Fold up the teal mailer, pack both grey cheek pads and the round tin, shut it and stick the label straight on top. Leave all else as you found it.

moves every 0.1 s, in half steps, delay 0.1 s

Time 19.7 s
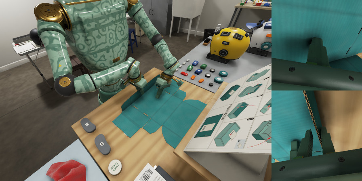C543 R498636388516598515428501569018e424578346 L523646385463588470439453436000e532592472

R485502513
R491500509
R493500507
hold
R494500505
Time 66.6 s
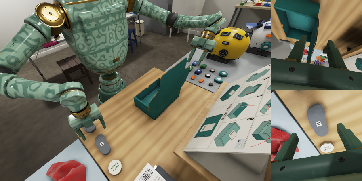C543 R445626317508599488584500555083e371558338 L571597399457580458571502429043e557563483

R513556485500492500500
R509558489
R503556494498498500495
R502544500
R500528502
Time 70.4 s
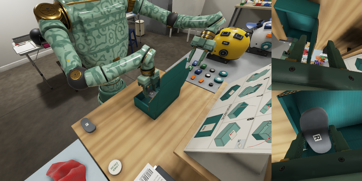C543 R514620370509599491571500571052e441573352 L571597399457580458571502429043e557563483

hold
hold
hold
hold
R498530500
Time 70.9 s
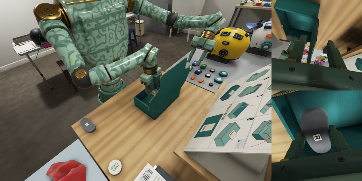C543 R515620371510599491571500571052e441573352 L571597399457580458571502429043e557563483

R498558500500502500500
R498570502
R498568502
R498568502
R498564500
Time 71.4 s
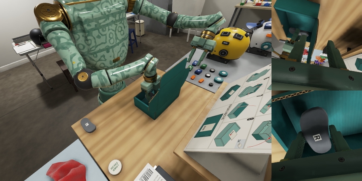C543 R514634371509599491571500570052e440579356 L571597399457580458571502429043e557563483

R498546500
R498526500498500500511
hold
hold
hold
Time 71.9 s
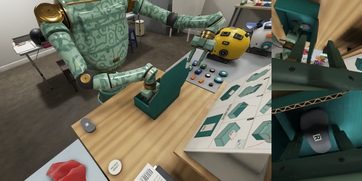C543 R514645371509599490571501570063e439583359 L571597399457580458571502429043e557563483

R500492500
R500456500
R500416500
R496398498
R486402497
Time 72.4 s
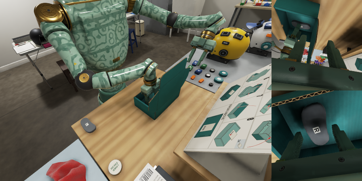C543 R514636371510599490571500570063e439580356 L571597399457580458571502429043e557563483

R459424490
R428450481502500500503
R407478474502500502500
R399498473502498504500
R397506475
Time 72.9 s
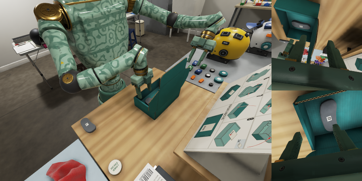C543 R501619367510599490571500570066e429574345 L571597399456580458571502429043e557563483

R397506475505498506504
R397506473505496506500
R397508473505496506503
R395508473
R395508475505498506500
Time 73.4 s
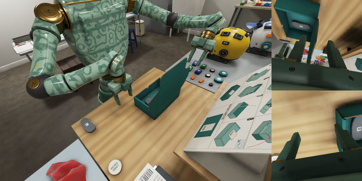C543 R471621358507600494569500572073e397570337 L571597399457580458571502429043e557563483

R397508475505496506500
R399506473503496506505
R399506475502498504500
R397506475504498504500
R397506473504496504500
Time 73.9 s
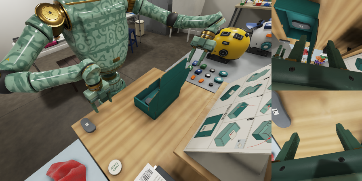C543 R444623351504600497567500574078e369557339 L571597399456580458571502429043e557563483

R399506475503496506505
R401506475503498506500
R407506476504498504500
R440502485502498502500
hold
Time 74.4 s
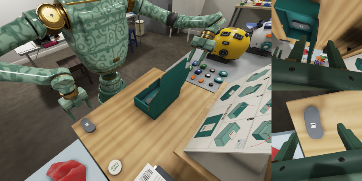C543 R418624343500600500565500576083e353537344 L571597399457580458571502429043e557563483

R498500500
hold
R502504498500500500497
R509524493500502500497
R519544488500504500500
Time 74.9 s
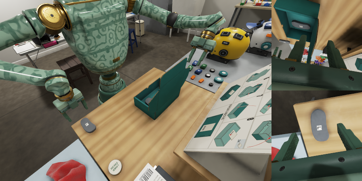C543 R418625343500600500565500576080e353537344 L571597399457580458571502429043e557563483

R525554486500504500500
R523556486500504500500
R515558491500504500500
R508558495500502500495
R502544500
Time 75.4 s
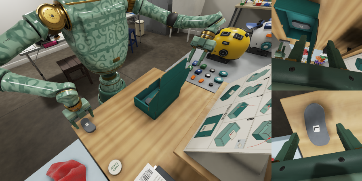C543 R423641340500600501567500574075e360553342 L571597399457580458571502429043e557563483

R500528500
R500512500
hold
hold
R498498500498500500473
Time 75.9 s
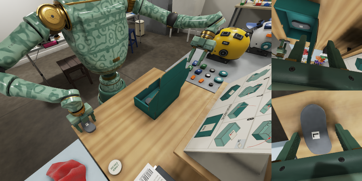C543 R423646339500600501567500574075e361555343 L571597399457580458571502429043e557563483

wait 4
R500500502500500500495
hold
hold
hold
R500454500
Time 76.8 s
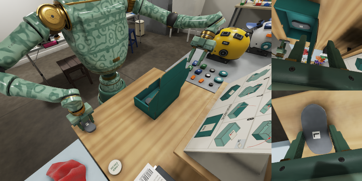C543 R423646340499600500567501574052e361555343 L571597399457580458571502429043e557563483

R502410500
R512396505
R529404509
R558432519
R585460528502502500500
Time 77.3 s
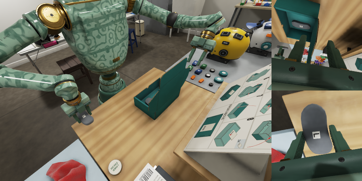C543 R428624341500600499567501574052e361548341 L571597399457580458571502429043e557563483

R599482531
R601494533500502500500
R602498535
R600496535500502498500
R600496535
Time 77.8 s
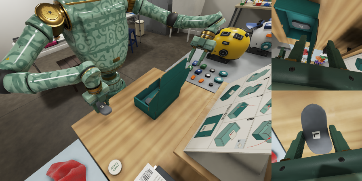C543 R451621350499600500569500573052e381563337 L571597399457580458571502429043e557563483

R600498535
R602498535498502500500
R602498535
R599496533500502498500e602516519
R600496535e597514527
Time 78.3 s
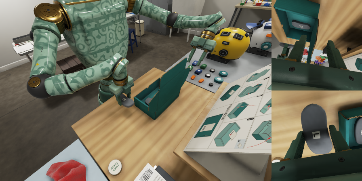C543 R479621359499600500570501572052e411570337 L571597399457580458571502429043e557563483

R600498535500502498500e597508533
R600498535500502498500e596502537
R599498533500502498500e594498544
R591498530500502498500e585496546
R556498521
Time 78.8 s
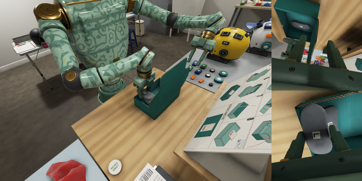C543 R506620369499600500571501570052e438571348 L571597399457580458571502429043e557563483

hold
R500500498
hold
R500506500
R500536500
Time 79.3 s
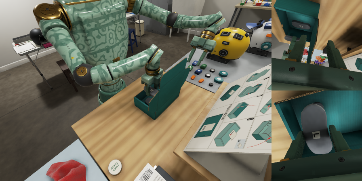C543 R513620372500600500571500570052e444571352 L571597399457580458571502429043e557563483

R498568500
R498584500
R498582500
R498558502
R498530500500500498511
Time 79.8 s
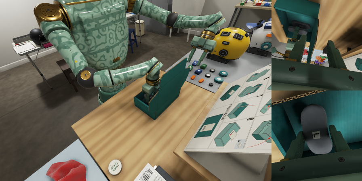C543 R513637372499600500571500570052e443579357 L571597399457580458571502429043e557563483

R500510500
R500502500
hold
R498492500
R498456500
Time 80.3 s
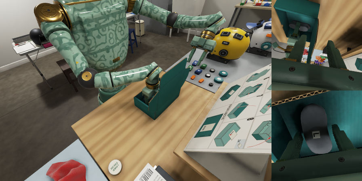C543 R513641372500600500571500570063e442580358 L571597399457580458571502429043e557563483

R498418498
R493404493
R480410484
R459436464
R437464444498502502503
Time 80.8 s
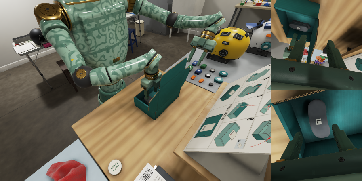C543 R510621369501600500571499570063e439571348 L571597399456580458571502429043e557563483

R426484435496512500500
R425494431492524497504e418496463
R429500424488530495500e419500471
R434504420486530497504e426496477
R444506415488530497500e436494484
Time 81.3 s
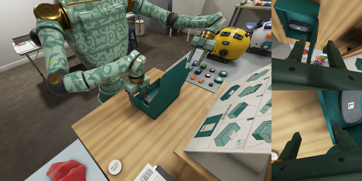C543 R494618352503600494581502559070e422570340 L571597399457580458571502429043e557563483

R454508410488530497503
R457508406488530495500
R457510406486528495504
R459510405486528495500
R459510407488530495504
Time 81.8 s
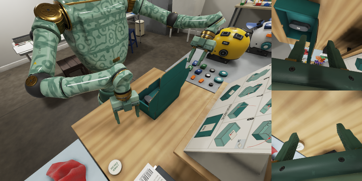C543 R480621325503598480595503531081e405568336 L571597399457580458571502429043e557563483

R459508405488530495500
R459508405486528495503
R459508407486528495500
R460508413488528497500
R475506446492518497500
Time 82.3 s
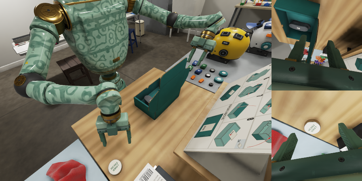C543 R469623299500595468600501504088e399566335 L571597399457580458571502429043e557563483

hold
R500498502498500500500
hold
hold
hold
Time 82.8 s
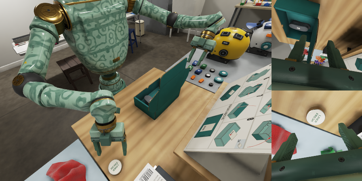C543 R468624294499594466600500499088e399566335 L571597399457580458571502429043e557563483

hold
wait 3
R497522490
R496546478500500500496
R496556474
R496556476
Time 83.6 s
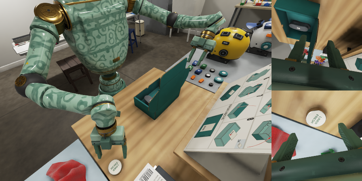C543 R467630291499594466600500499084e401569336 L571597399457580458571502429043e557563483

R497558486
R497558492500500500496
R500544496
R498528500
R498512502
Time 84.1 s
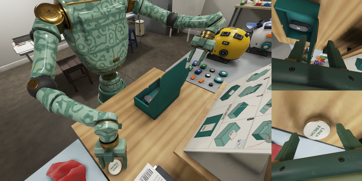C543 R467643288499594467600501499080e405573339 L571597399457580458571502429043e557563483

hold
R500498500
R500498500498500498473
hold
R498500500500500500500
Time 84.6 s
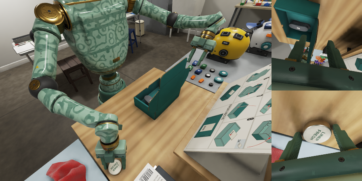C543 R467645288500594466600500499057e405574339 L571597399457580458571502429043e557563483

hold
hold
R500500500500500500494
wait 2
R500454500
R500410502
R505394514
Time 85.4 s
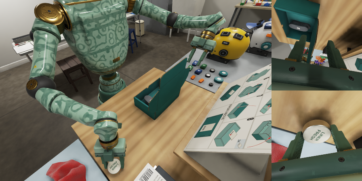C543 R467639288500594465600500499057e404573339 L571597399457580458571502429043e557563483

R513406531
R523432558500498500500e495478488
R534460583500494502500
R539480595500492502500
R541492601502492500500
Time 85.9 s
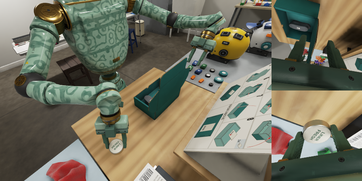C543 R473621303501594465600500502057e401567335 L571597399457580458571502429043e557563483

R541498601502490500500
R541498601502490500500
R541498601500490500500
R541496599500490500500
R543496596500490500500
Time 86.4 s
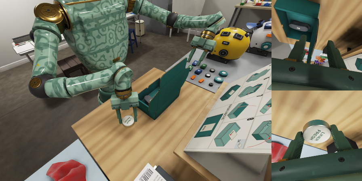C543 R483620330504594465599500511057e408571338 L571597399457580458571502429043e557563483

R545498596502490500500
R553498592500490500500
R562498587500490500500
R570498580502492500500
R573498578502490500500
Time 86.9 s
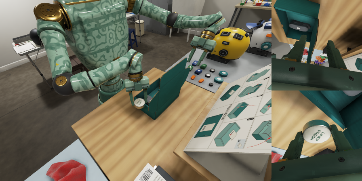C543 R499620357507594467598500520057e430575346 L571597399457580458571502429043e557563483

R575498575500490500500
R575498575500490498500
R577498575500490498500
R577498575500490498500
R575498573500490498500
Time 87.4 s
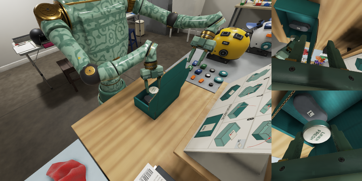C543 R518620375509594467596501528057e447575358 L571597399457580458571502429043e557563483

R570498568500490498500
R544498542
R513498515
hold
R498500498502500500500
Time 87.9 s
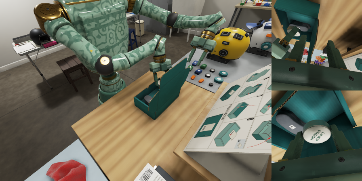C543 R529620387511594467594500533057e460572371 L571597399457580458571502429043e557563483

hold
hold
R502528500
R504556498500498500500
R504568498
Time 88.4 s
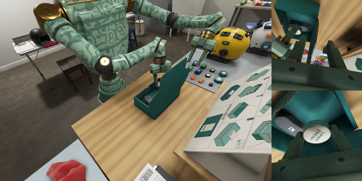C543 R530624387511594468594500533057e459573371 L571597399457580458571502429043e557563483

R504568498
R502568498
R500564500
R500546500
R498526500500500498511
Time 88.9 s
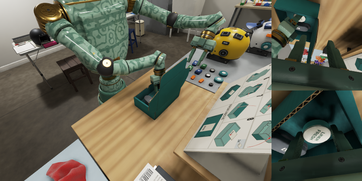C543 R531642386511594468594500534057e458578377 L571597399457580458571502429043e557563483

R498510500
R498502500500500500500
hold
R500492500
R500460500
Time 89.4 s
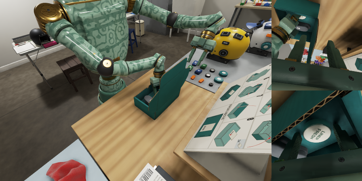C543 R531644386511594468594500534068e458579378 L571597399457580458571502429043e557563483

R498424500e502482474
R494406501e503476470
R488402499500496500497e501476470
R475410486500480502500e483480451
R459420470500458504495
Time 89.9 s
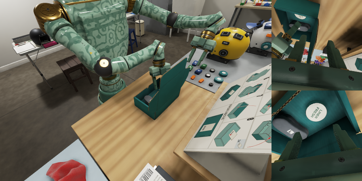C543 R528621385514594469592500540065e457574368 L571597400457580458571502429043e557563483

R448432455501438506500
R441440449503426508497
R437446448503422508500
R437448448503422508496e418488435
R437450448501422508500e419486445
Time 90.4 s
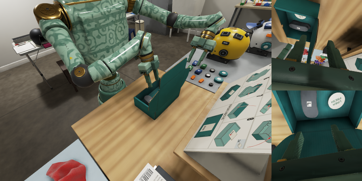C543 R514606373524595482554502584055e442571350 L571597399457580458571502429043e557563483

R435450446501420508497e421482451
R435448446503420508500e424478457
R437450444503420508497e432476464
R452454434503420508500e449474475
R471460424503420508496e476476484
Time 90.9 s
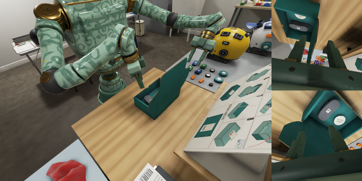C543 R498592358524597502483503599049e422566338 L571597399457580458571502429043e557563483

R507476421503420506500
R539492422503426506500
R562502426500452504500
R564506434498478502500
R539506460
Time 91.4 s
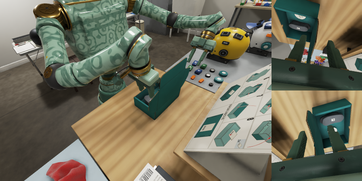C543 R506588338514598516431498572045e429561338 L571597399457580458571502430043e557563483

R513502487
Re505508506
hold
R500500502500500500500
hold
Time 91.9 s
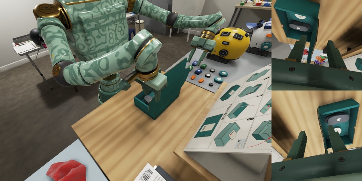C543 R509589334513598516430498571045e435560340 L571597399457580458571502429043e557563483

hold
R501522506500496500497 L487518489
R503548512500490500489 L476538478500502500491
R505556512 L472546474
R507548507500498498488 L476538478500500500487
